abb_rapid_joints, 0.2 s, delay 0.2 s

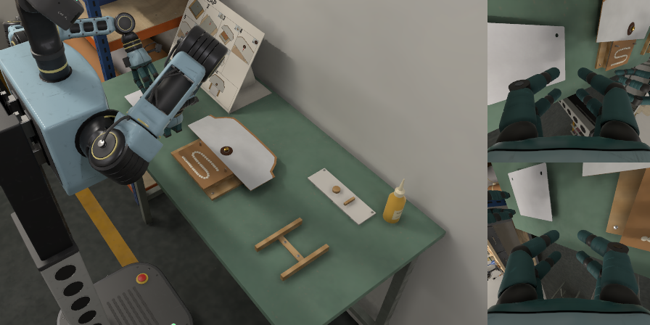R joints 118 -11 -140 106 -68 -1 3, 340 137 954, -1 56 -83, 0 -83 -56, 25, tips 19 -21 131, 19 20 131, -19 20 131, -19 -20 131. L joints -5 69 -6 105 100 -76 101, 389 310 954, 0 -56 -83, 0 -83 56, 25, tips 19 20 131, 19 -21 131, -19 -20 131, -19 20 131. Torso joints 790. Base. Camera -133 -951 2004, 40 56 -73, 81 -59 0
T_ROB_R: MoveAbsJ [118.0,-10.9,-140.0,106.5,-67.8,-0.8,3.3], vmax, fine, tool0;
T_ROB_R: g_MoveTo 24.8;
T_ROB_R: Set_thumb [18.9,-20.7,130.7];
T_ROB_R: Set_index [18.6,20.3,130.9];
T_ROB_R: Set_middle [-18.6,20.0,131.0];
T_ROB_R: Set_ring [-18.6,-20.5,131.3];
T_ROB_L: MoveAbsJ [-5.3,69.3,-5.9,105.0,100.5,-76.3,100.8], vmax, fine, tool0;
T_ROB_L: g_MoveTo 24.7;
T_ROB_L: Set_thumb [18.6,20.3,131.3];
T_ROB_L: Set_index [18.6,-20.6,130.9];
T_ROB_L: Set_middle [-18.6,-19.9,130.7];
T_ROB_L: Set_ring [-18.6,20.1,131.2];
Set_torso [789.6];
Set_base [0.0,0.0,0.0];

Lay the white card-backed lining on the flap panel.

T_ROB_R: MoveAbsJ [117.9,-10.3,-140.2,106.8,-68.1,-1.1,3.0], vmax, fine, tool0;
T_ROB_R: g_MoveTo 24.9;
T_ROB_R: Set_thumb [18.9,-20.9,130.8];
T_ROB_R: Set_index [18.6,20.6,131.0];
T_ROB_R: Set_middle [-18.6,20.3,131.1];
T_ROB_R: Set_ring [-18.6,-20.1,131.3];
T_ROB_L: MoveAbsJ [-4.4,69.1,-6.6,105.3,99.9,-76.4,101.6], vmax, fine, tool0;
T_ROB_L: g_MoveTo 24.9;
T_ROB_L: Set_thumb [18.6,20.1,130.8];
T_ROB_L: Set_index [18.6,-20.7,130.5];
T_ROB_L: Set_middle [-18.6,-20.3,130.8];
T_ROB_L: Set_ring [-18.6,20.6,130.7];
Set_base [-43.9,86.6,0.0];
